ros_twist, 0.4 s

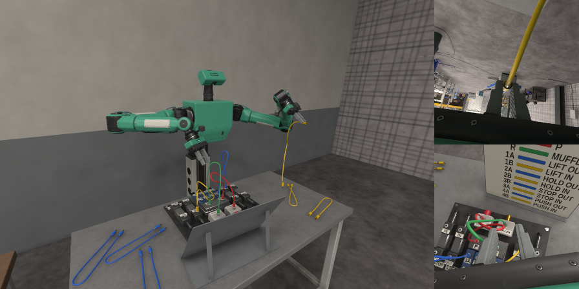R 544 -316 340, 53 23 -82, 41 -91 2, 28. L 643 292 501, 76 10 -64, -14 99 -1, 13. Base. Camera 1347 -788 706, -79 53 -29, 56 83 1

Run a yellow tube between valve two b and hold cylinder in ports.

right_twist: {linear: {x: 0.000, y: 0.000, z: 0.000}, angular: {x: 0.00, y: 0.00, z: 0.00}}
right_gripper: {position: 0.028}
left_twist: {linear: {x: 0.072, y: -0.102, z: 0.023}, angular: {x: 0.00, y: -0.01, z: -0.19}}
left_gripper: {position: 0.000}
cmd_vel: {linear: {x: 0.000, y: 0.000}, angular: {z: 0.000}}
